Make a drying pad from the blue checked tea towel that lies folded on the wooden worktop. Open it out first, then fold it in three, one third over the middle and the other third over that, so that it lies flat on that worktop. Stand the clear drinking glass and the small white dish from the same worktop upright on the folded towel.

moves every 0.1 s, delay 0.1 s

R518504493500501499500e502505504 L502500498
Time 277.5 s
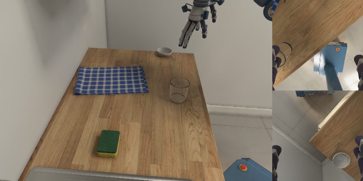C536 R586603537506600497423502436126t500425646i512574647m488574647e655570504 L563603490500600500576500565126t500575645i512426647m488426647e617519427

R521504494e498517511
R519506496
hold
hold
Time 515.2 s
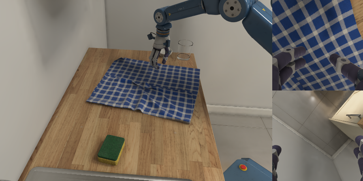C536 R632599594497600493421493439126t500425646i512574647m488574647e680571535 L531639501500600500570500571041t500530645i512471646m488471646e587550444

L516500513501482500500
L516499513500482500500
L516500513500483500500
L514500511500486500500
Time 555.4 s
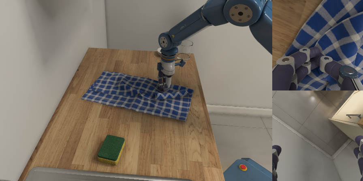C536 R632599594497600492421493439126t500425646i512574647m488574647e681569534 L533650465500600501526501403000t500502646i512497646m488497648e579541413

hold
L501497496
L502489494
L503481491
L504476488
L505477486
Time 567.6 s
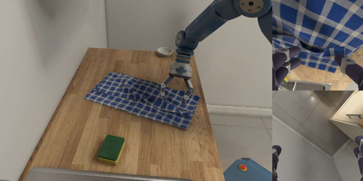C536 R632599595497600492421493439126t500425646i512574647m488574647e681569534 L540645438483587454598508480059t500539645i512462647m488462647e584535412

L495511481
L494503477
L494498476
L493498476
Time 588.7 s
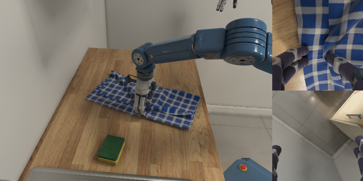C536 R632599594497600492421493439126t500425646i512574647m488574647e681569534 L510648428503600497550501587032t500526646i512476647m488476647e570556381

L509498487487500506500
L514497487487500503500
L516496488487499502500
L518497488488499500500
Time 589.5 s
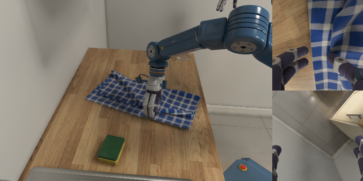C536 R632599595497600492421493439126t500425646i512574647m488574647e681569534 L519648421496594466549531581033t500526646i512476647m488476647e572551387

L522498490495498492500
L522499490496498491500
L521499490496498491500
L521499490496498491500
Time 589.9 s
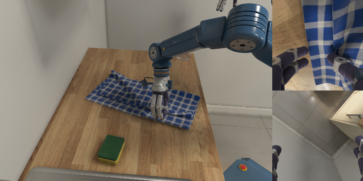C536 R632599595497600492421493439126t500425646i512574647m488574647e681569534 L527648419507592460551531580033t500526646i512476647m488476647e572550388

L521499490496498491500
L521499489497497490500
L521499489497497490500
L521499490496498491500
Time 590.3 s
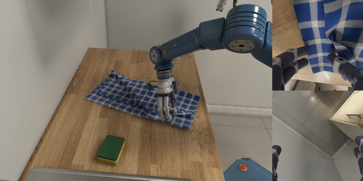C536 R632599595497600492421493439126t500425646i512574647m488574647e681569534 L535648417520588456553528580033t500526646i512476647m488476647e571551388

L521500490496498491500
L521499491496498491500
L521499490496498491500
L520497490497498491500
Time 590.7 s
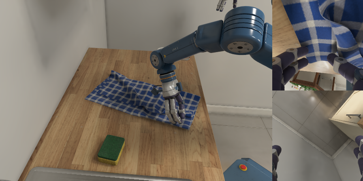C536 R632599595497600492421493439126t500425646i512574647m488574647e681569534 L543649415532582453554525580033t500526646i512476647m488476647e570552389

L518490489497497491500
L514481489497497492500
L508472489498498494500
L504469490499499495500
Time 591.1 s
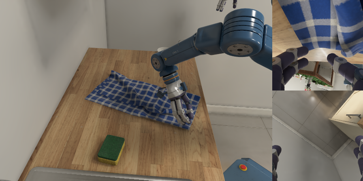C536 R632599594497600492421493439126t500425646i512574647m488574647e681569535 L550645412542576451555522581033t500526646i512476647m488476647e570553387

L502478492
hold
hold
hold
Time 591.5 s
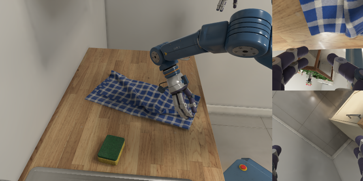C536 R632599594497600492421493439126t500425646i512574647m488574647e681569535 L550637411546574451555520581033t500526646i512476647m488476647e572552383

L495497502502499503500
L488497508505499507500
L483496513508500510500
L481496516510500512500
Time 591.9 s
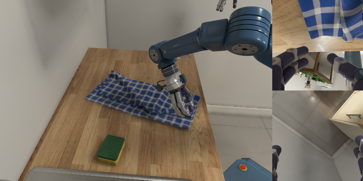C536 R632599594497600493421493439126t500425646i512574647m488574647e681569535 L547637413543577453554520582033t500526646i512476647m488476647e572550385

L478496517512499512500
L477497518513499512500
L473497521513499512500
L469496525513499512500
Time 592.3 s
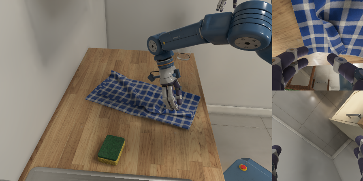C536 R632599595497600492421493439126t500425646i512574647m488574647e681569535 L537637422529590467551515585033t500526646i512476647m488476647e574547386

L467496529513499511500
L464496531513498511500
L464497530512498511500
L464498530512498511500
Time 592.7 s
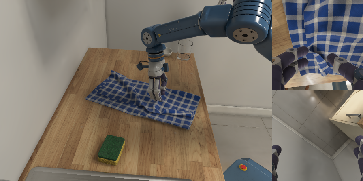C536 R632599595497600493421493439126t500425646i512574647m488574647e681569535 L522636436514598484548507587033t500526646i512476647m488476647e574546393

L465498530512499511500
L465498531512499512500
L465498531511499514500
L466498530509499516500
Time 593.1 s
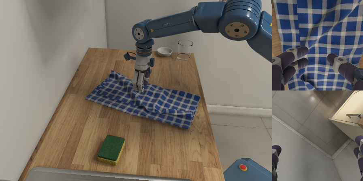C536 R632599594497600493421493439126t500425646i512574647m488574647e681569535 L506635450499600500546500589033t500526646i512476647m488476647e572548403

L469498528506498517500
L472498526504498518500
L473498526502498519500
L473499525502498519500
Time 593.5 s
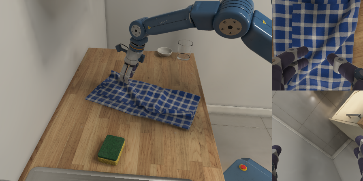C536 R632599595497600493421493439126t500425646i512574647m488574647e681569535 L491635463476597509544502590033t500526646i512476647m488476647e572550413

L473500524502498518500
L474500523502498517500
L477499520502498515500
L483499515501499512500
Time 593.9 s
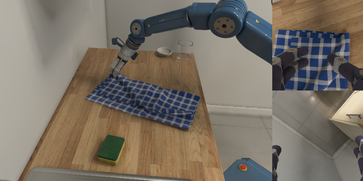C536 R632599595497600493421493439126t500425646i512574647m488574647e681569534 L478634475453588510541511591033t500526646i512476647m488476647e572555423

L492499507501499507500
hold
hold
L504499494500499501500
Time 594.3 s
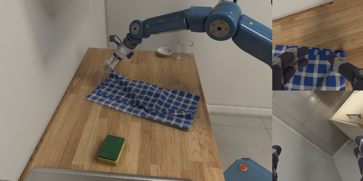C536 R632599595497600492421493439126t500425646i512574647m488574647e681569534 L472634481444582511539514591033t500526646i512476647m488476647e572559428

hold
hold
L505507502497499502500
L506515509494499503500
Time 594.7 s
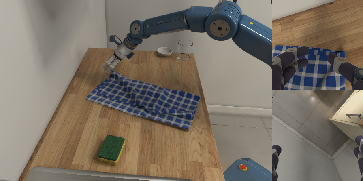C536 R632599595497600492421493439126t500425646i512574647m488574647e681569534 L472634481444582511539514591033t500526646i512476647m488476647e572559428

L509521512493500502500
L510522510495500501500
L509518505497499501500
L509515500498499501500
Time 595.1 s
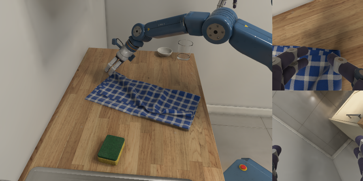C536 R632599595497600492421493439126t500425646i512574647m488574647e681569535 L473642487442581505538522590033t500526646i512476647m488476647e573567436

L509512496
L510513496
L510512496
L510512495
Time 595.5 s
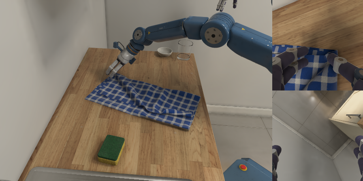C536 R632599594497600493421493439126t500425646i512574647m488574647e681569535 L474647490441581504538523590033t500526646i512476647m488476647e573571440

L509509493
L508503492
L508490491t500499500
L510478490
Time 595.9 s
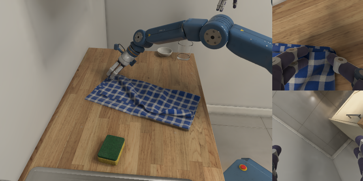C536 R632599594497600492421493439126t500425646i512574647m488574647e681569535 L474649491441580504538523590032t500525646i512476647m488476647e573573440

L511470490
L511471490
L509482491
Lt500501500
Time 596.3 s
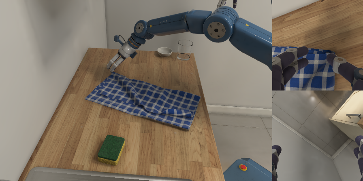C536 R632599594497600492421493439126t500425646i512574647m488574647e681569534 L475637490441580504538523590031t500525646i512476647m488476647e575565438

hold
L507504493
hold
hold
